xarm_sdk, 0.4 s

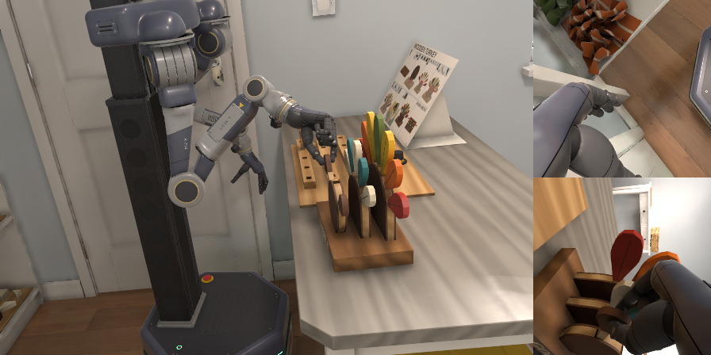R 430 -265 910, 24 -68 -69, 97 24 10, 1, tips 15 34 124, 16 56 125, 6 45 63, -10 43 56, -22 41 51. L 92 360 562, -42 0 -91, -91 0 42, 96, tips 15 12 123, 21 -106 124, 4 -106 125, -13 -107 122, -28 -104 102. Base. Camera 470 -1275 1310, -17 90 -40, 99 13 -11
right.set_servo_cartesian([430.3, -265.3, 910.0, 172.0, 45.9, 98.1])
right.set_gripper_position(13)
right.move_thumb(15.3, 34.3, 124.0)
right.move_index(16.1, 56.1, 124.9)
right.move_middle(6.4, 45.4, 62.6)
right.move_ring(-10.0, 42.6, 55.8)
right.move_little(-21.8, 41.4, 51.3)
left.set_servo_cartesian([91.8, 359.8, 562.3, 155.1, 0.0, -90.0])
left.set_gripper_position(850)
left.move_thumb(15.1, 12.1, 123.1)
left.move_index(21.1, -105.7, 124.2)
left.move_middle(4.0, -106.2, 125.3)
left.move_ring(-12.5, -106.9, 121.5)
left.move_little(-28.1, -104.4, 102.2)
base.move(0.0, 0.0, 0.0)

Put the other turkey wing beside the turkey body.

right.set_servo_cartesian([431.1, -270.5, 907.0, 172.0, 45.9, 98.1])
right.set_gripper_position(0)
right.move_thumb(17.2, 47.5, 119.9)
right.move_index(18.0, 43.4, 120.1)
right.move_middle(6.3, 44.8, 62.8)
right.move_ring(-10.3, 42.0, 56.0)
right.move_little(-21.3, 41.2, 51.8)
left.set_servo_cartesian([91.9, 359.7, 562.3, 155.1, 0.1, -90.0])
base.move(0.0, 0.1, 0.0)
